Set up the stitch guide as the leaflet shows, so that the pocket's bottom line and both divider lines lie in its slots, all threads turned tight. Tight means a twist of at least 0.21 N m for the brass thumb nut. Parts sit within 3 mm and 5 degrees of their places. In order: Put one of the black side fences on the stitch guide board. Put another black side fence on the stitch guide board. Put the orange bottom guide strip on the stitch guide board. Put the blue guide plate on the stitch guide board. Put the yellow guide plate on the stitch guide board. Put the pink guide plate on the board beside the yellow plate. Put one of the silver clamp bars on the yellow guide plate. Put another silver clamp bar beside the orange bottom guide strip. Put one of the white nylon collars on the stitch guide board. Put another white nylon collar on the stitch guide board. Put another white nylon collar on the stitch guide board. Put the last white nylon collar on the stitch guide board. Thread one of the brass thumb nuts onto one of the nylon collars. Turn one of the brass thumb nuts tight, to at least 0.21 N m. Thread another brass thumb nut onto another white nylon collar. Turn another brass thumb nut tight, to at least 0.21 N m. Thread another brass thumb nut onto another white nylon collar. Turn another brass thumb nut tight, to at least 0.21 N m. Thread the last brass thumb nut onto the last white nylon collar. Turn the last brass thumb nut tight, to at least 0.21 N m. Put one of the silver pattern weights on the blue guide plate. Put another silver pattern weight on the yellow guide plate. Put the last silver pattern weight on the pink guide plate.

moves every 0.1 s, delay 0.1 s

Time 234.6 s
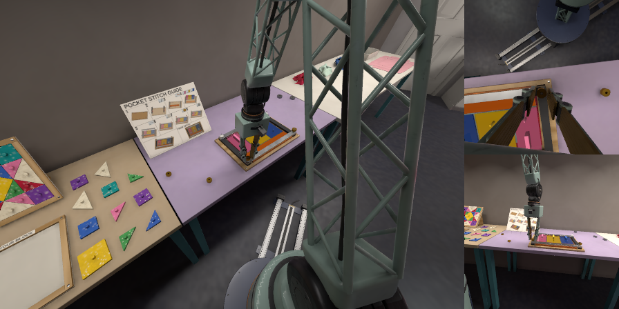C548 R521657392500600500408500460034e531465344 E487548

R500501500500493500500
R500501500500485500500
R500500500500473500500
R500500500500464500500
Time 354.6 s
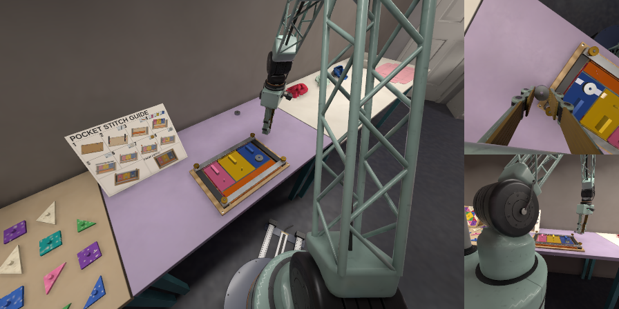C548 R548649434501600502456502410038e549474359 E487548

R468499451
R468499451
R468500452
R469501452
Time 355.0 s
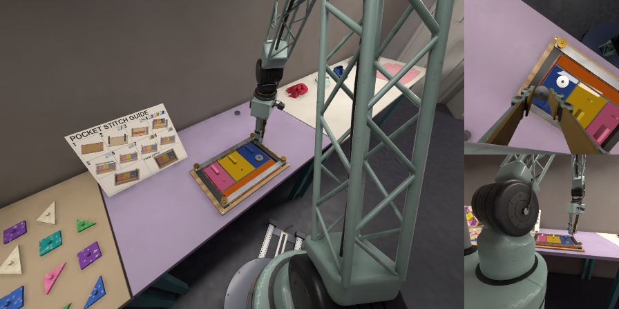C548 R535649414501600502456502410038e541467348 E487548

R469501452
R469502452
R469504453
R472509457
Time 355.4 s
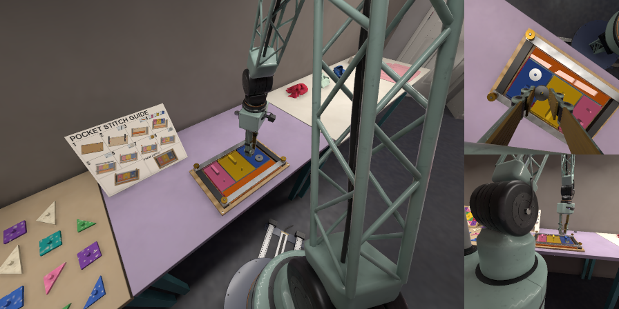C548 R522649394502600502456502410038e533461339 E487548

R476513463
R484516476
R491515488
R497510496
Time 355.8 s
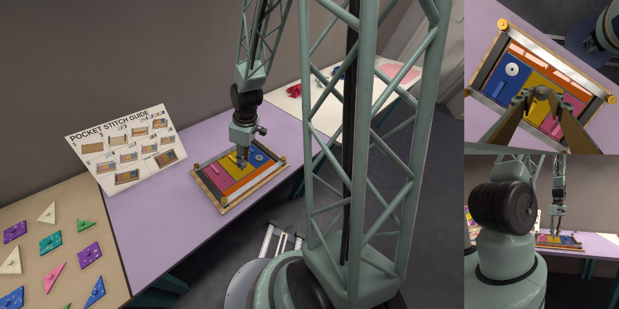C548 R513655380501600501456502410038e526460336 E487548

hold
hold
R499500501
hold
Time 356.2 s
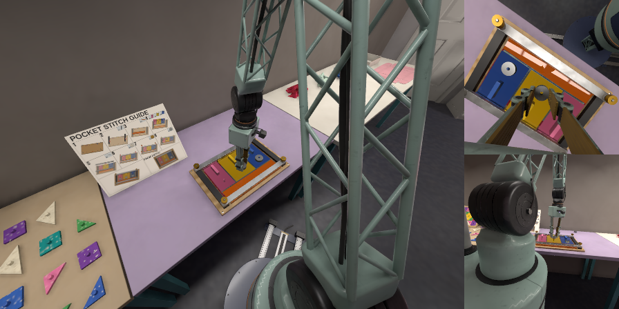C548 R513656379500600500456500410038e525462338 E487548

hold
R500501500
R500502500
R500504500
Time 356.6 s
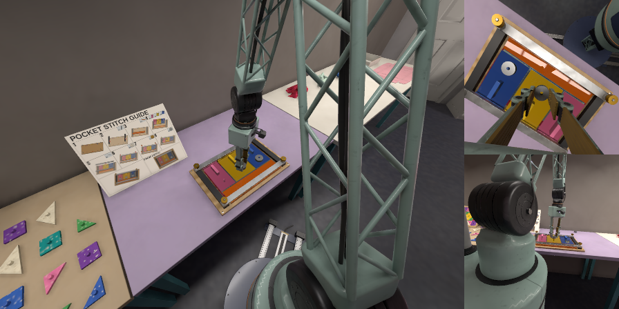C548 R513657380500600500456500410038e525462338 E487548

R500504500
R500505500
R500506500
R500510500
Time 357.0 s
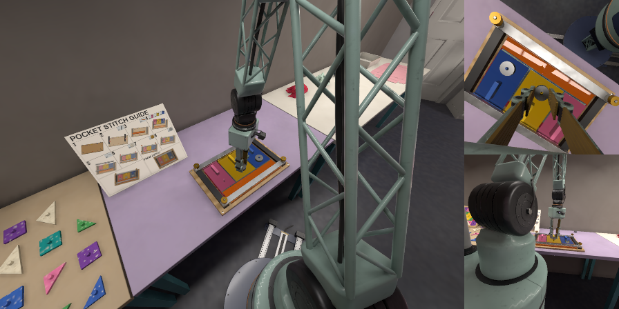C548 R513659379500600500456500410038e524463340 E487548

R500512500
R500510500
R500506500
hold
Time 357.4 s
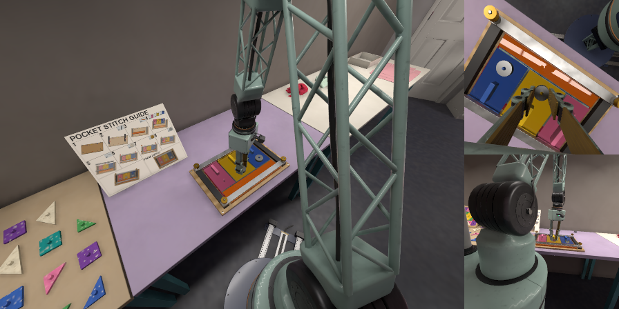C548 R513663379500600500456500410038e523466344 E487548

hold
R500501500500500500516
hold
hold
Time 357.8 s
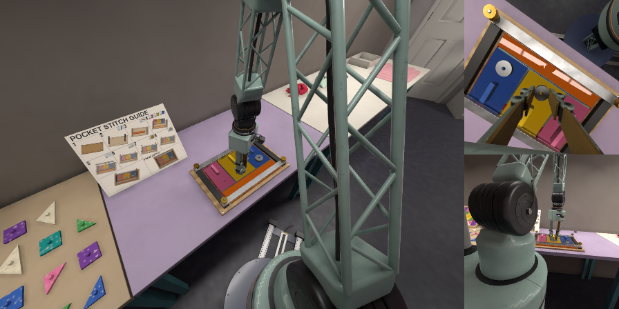C548 R513664380500600500456500410046e523467345 E487548

hold
R500498500
R500489501
R500479505500500500504
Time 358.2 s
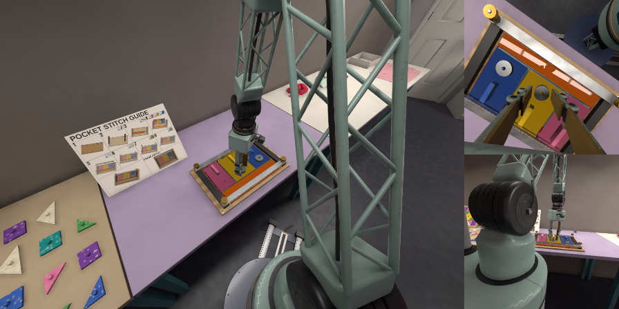C548 R513663379500600500456500410054e523467345 E487548

R499472520
R499473538
R499480551
R500488557
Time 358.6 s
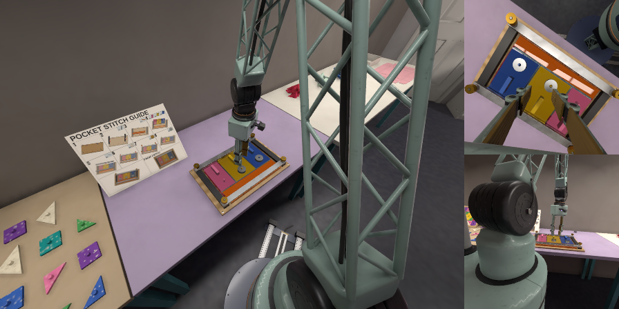C548 R512652390500600500456500410058e526462339 E487548

R499495559
R499497560
R499499560
R499500560
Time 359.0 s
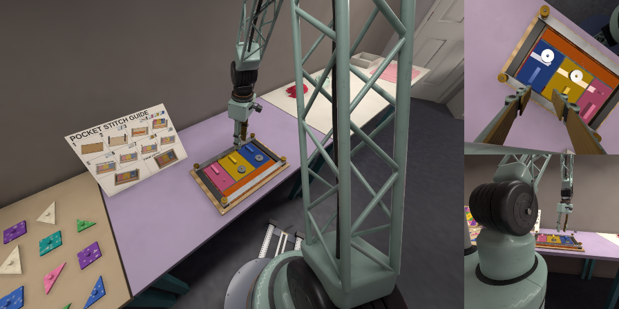C548 R512649414500600498456498410058e527468347 E487548

R499501560
R499502560
R500502559
R499501559
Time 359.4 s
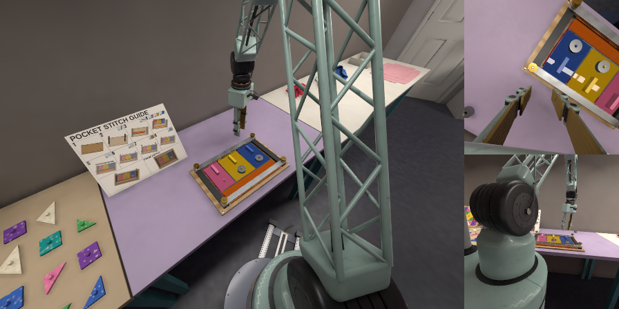C548 R511649439501600498456498410058e527477360 E487548

R499501560
R499501560
R499502560
R499502560
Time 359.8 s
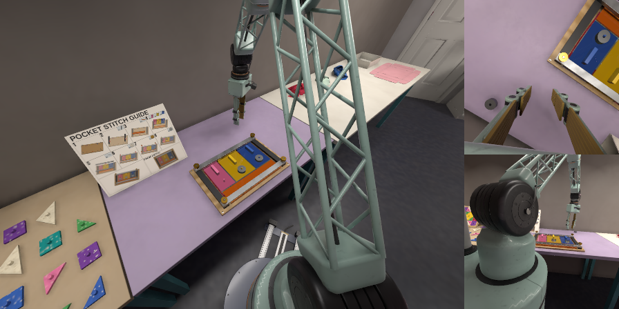C548 R511649463501600497456498410058e527489373 E487548

R499502560
R499503560
R499505560
R499508559
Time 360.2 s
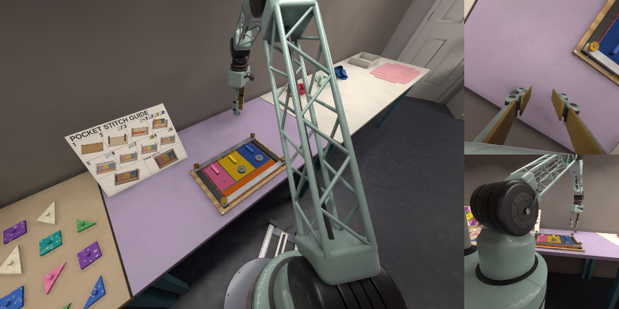C548 R510649488501600497456498410058e527506386 E487548

R499512554
R499516546
R499519532
R500517518
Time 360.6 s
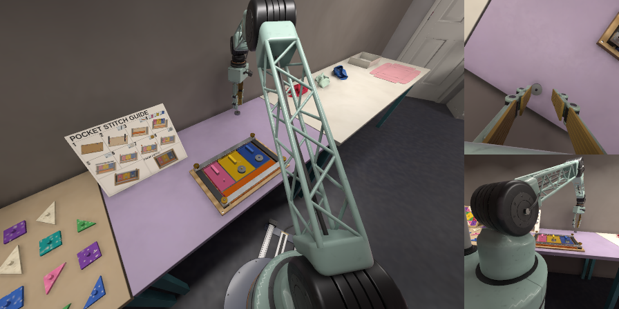C548 R510654508501600497456498410058e527527399 E487548

R500511507
hold
hold
hold
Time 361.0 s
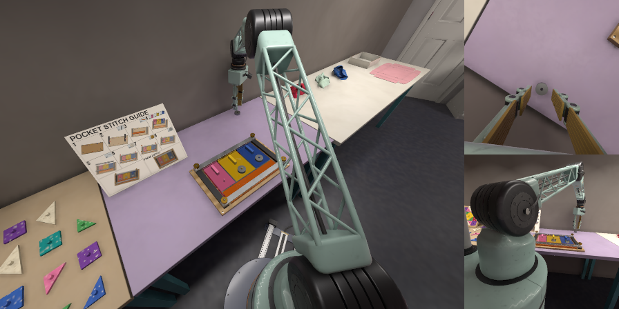C548 R510658511501600499456499410058e527533402 E487548

R500509500
R499518499
R499525499
R500523499
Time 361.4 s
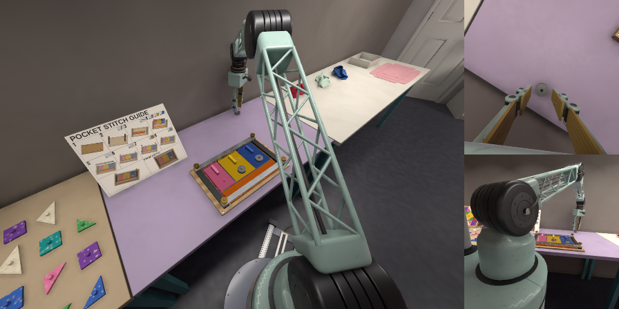C548 R510662511500600500456500410058e526534402 E487548

R500518500
R500513500
R500506500
hold
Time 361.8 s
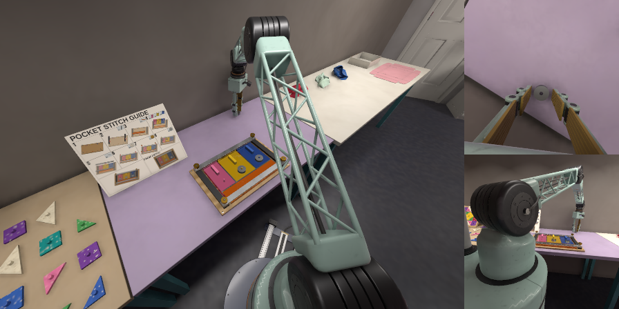C548 R510669511501600500456500410058e526538404 E487548

hold
R500500500500500500460
R500500500500500500460
R500500500500500500460
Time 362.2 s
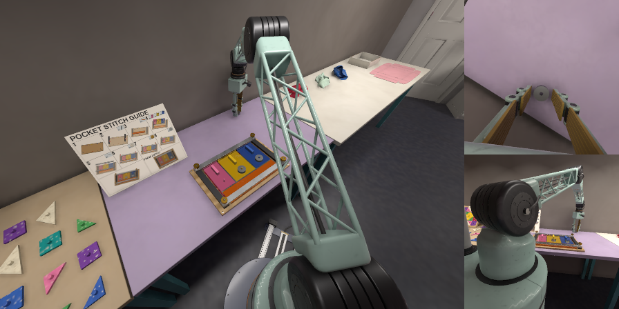C548 R510670511500600500456500410055e526538404 E487548

R500500500500500500460
R500500500500500500461
hold
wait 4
R500490500
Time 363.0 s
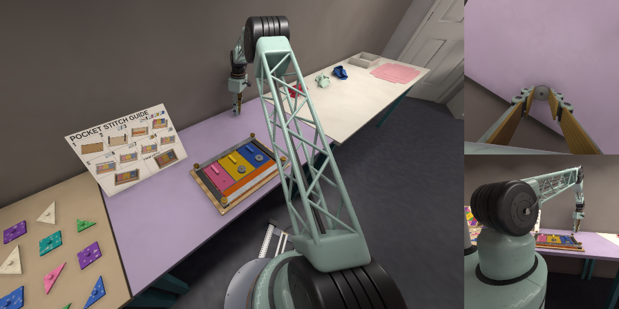C548 R510669511500600500456500410038e526538404 E487548

R499479497
R498466485
R496462471
R495466457
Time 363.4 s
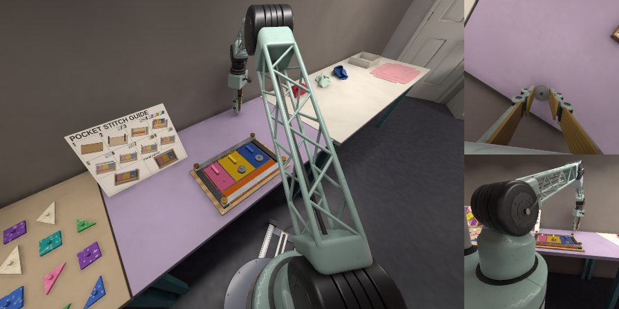C548 R509660507500600501456501410038e526531401 E487548

R493475450
R493485446
R493489444
R493492443
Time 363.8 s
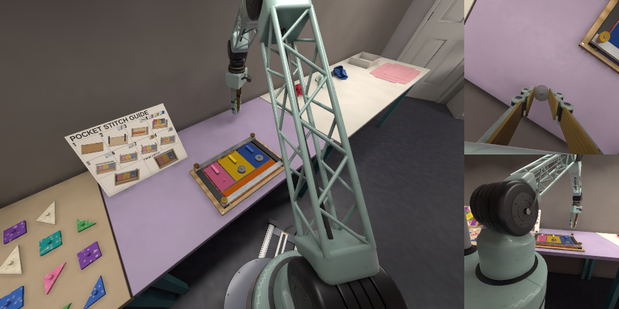C548 R507651486500600503456503410038e525507387 E487548

R493495443
R493496443
R493498443
R493499443
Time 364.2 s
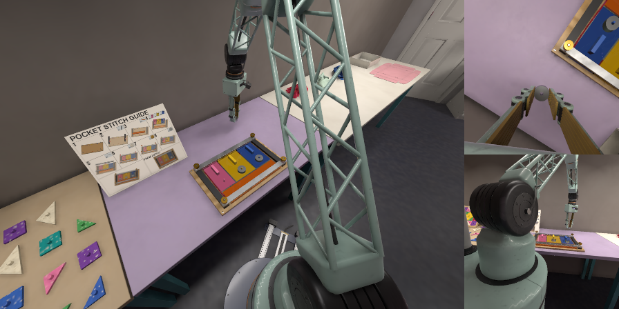C548 R504649462500600502456502410038e524491373 E487548

R492500443
R492500443
R493500443
R493500443
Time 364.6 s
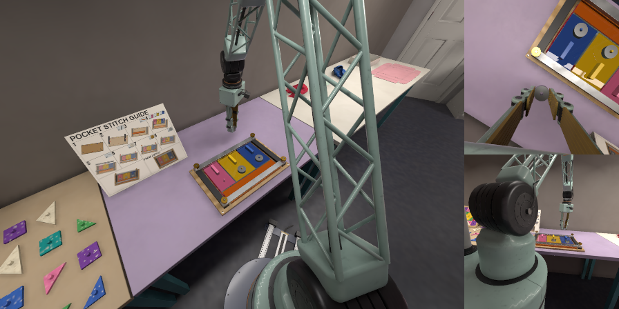C548 R501649438500600502456502410038e522479360 E487548

R493499443
R493499444
R492500443
R492501443
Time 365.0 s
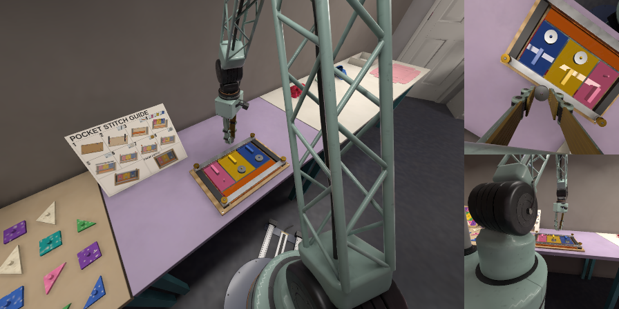C548 R498649415500600502456502410038e520470348 E487548

R492500443
R493500443
R493500443
R493502443
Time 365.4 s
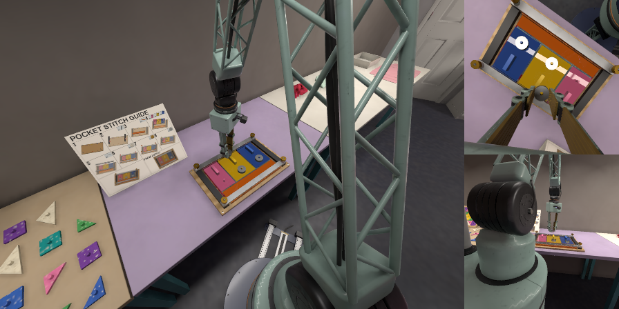C548 R495649391501600502456502410038e517463336 E487548

R493505444
R493510450
R494513458
R496515472
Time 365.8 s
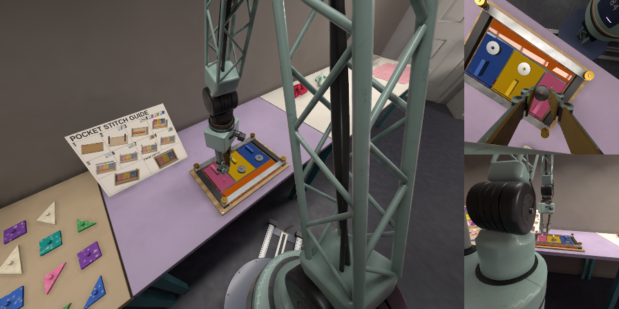C548 R492652369501600502456502410038e513458327 E487548

R498515485
R499510495
hold
hold
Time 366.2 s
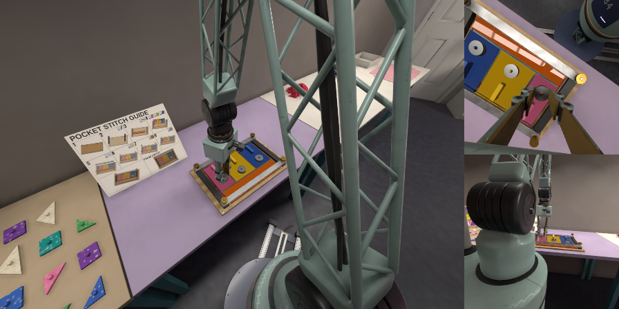C548 R491657362501600500456500410038e509460328 E487548

R500500501
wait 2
R500500500
R500502500
R500504500
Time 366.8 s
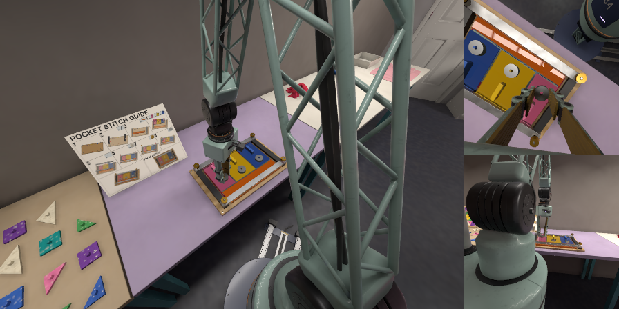C548 R491657363500600500456500410038e509460329 E487548

R500505500
R500505500
R500506500
R500510500
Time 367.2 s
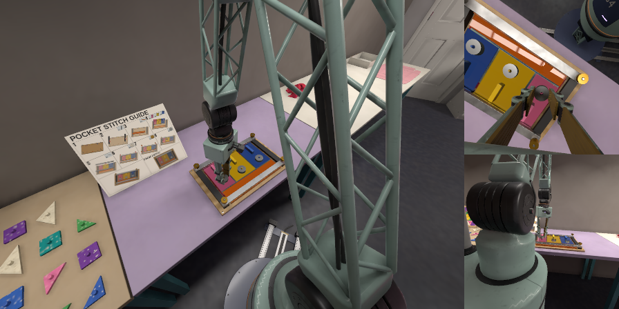C548 R491659363500600500456500410038e508462331 E487548

R500512500
R500510500
R500505499
R500502500
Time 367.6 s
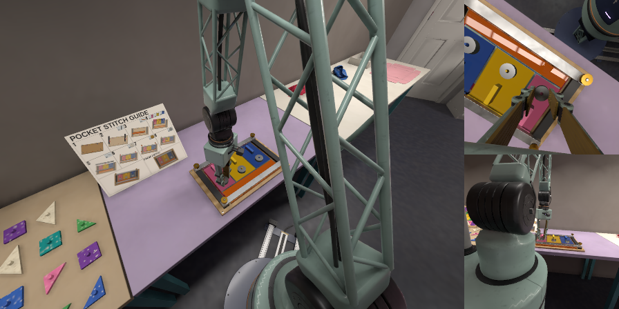C548 R491663363500600500456500410038e506465335 E487548

R500501500
hold
hold
R500501500500500500516
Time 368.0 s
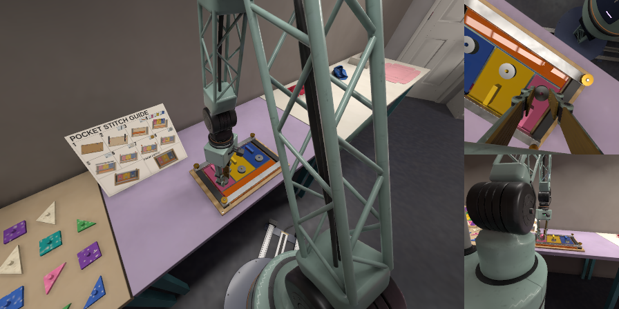C548 R491664363500600500456500410038e506465335 E487548

hold
hold
hold
R500498500
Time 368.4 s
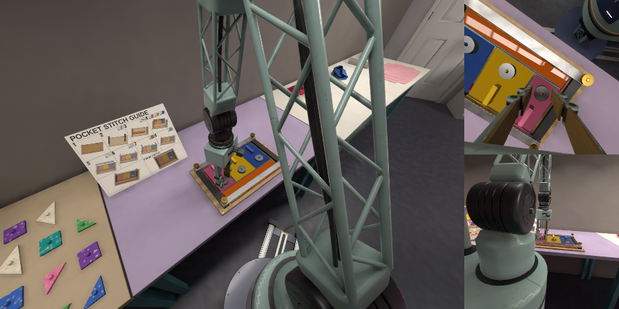C548 R491664363500600500456500410054e506465335 E487548

R500491500
R500481500
R500467500
R500456500500500500540
